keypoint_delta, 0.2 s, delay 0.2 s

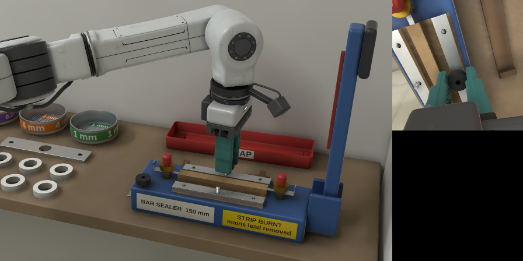R 67 533 875, 0 100 0, 38 0 93, 24. Camera 618, 1 48 88, 100 -3 0

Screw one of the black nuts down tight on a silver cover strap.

R500505499509501522491501478
